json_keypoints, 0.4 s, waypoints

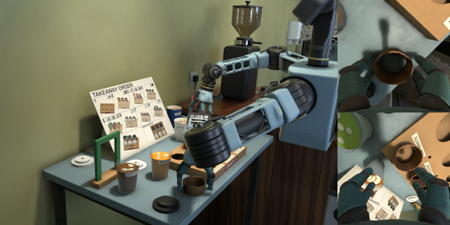R 536 -144 127, 14 19 -97, -82 57 -1, 86, tips 19 -51 131, 19 51 131, -19 51 131, -19 -51 131. L 343 221 28, 0 0 -100, -82 -58 0, 86, tips 19 51 131, 19 -51 132, -19 -51 131, -19 51 131. Base. Camera -150 1172 612, 51 -80 -30, -84 -55 4
{"right": {"points": [518.7, -165.9, 243.9, 579.3, -173.8, 127.8, 492.1, -113.4, 126.6], "thumb": [18.6, -51.2, 131.3], "index": [18.6, 51.1, 131.2], "middle": [-18.6, 51.3, 131.2], "ring": [-18.6, -51.2, 131.2]}, "left": {"points": [343.1, 220.6, 147.7, 299.4, 189.8, 27.8, 386.4, 251.2, 27.6], "thumb": [18.6, 51.4, 131.3], "index": [18.6, -51.3, 131.5], "middle": [-18.6, -51.5, 131.4], "ring": [-18.6, 51.3, 131.4]}, "base": [0.0, 0.0, 0.000]}

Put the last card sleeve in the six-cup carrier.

{"right": {"points": [615.3, -148.7, 264.1, 659.8, -178.7, 144.2, 571.9, -118.2, 143.9], "thumb": [18.6, -51.4, 131.3], "index": [18.6, 51.9, 131.1], "middle": [-18.6, 52.1, 131.1], "ring": [-18.6, -52.5, 131.1]}, "left": {"points": [343.8, 221.6, 147.0, 299.9, 190.6, 27.1, 387.4, 252.4, 27.0], "index": [18.6, -51.6, 131.4], "middle": [-18.6, -52.6, 131.4], "ring": [-18.6, 52.1, 131.4]}, "base": [0.2, -0.1, 0.000]}
